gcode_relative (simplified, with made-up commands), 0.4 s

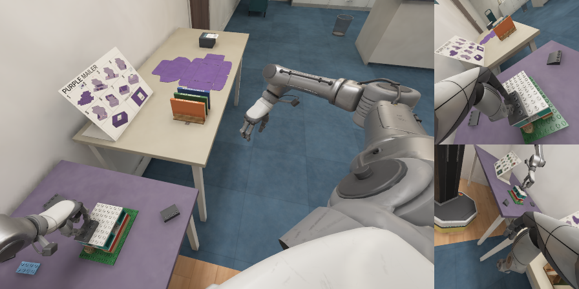R 539 -498 164, 0 0 -100, 0 100 0, 57, tips 13 14 134, 25 87 136, 7 88 135, -11 43 71. L 539 183 128, -1 0 -100, -76 65 1, 4, tips 16 -35 134, 17 -64 135, 7 -47 80, -11 -43 72. Base. Camera 117 -44 779, 56 -35 -75, -54 -84 0

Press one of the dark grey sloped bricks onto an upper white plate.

T1 G91 G1 X0.8 Y-0.2 Z-0.6 A0.0 B0.0 C0.0 S57.0
T2 G91 G1 X0.4 Y-0.8 Z22.1 A0.0 B0.0 C0.0 S17.4
T2 M100 (thumb) -1.3 3.2 0.7
T2 M100 (index) 0.1 -3.1 -0.1
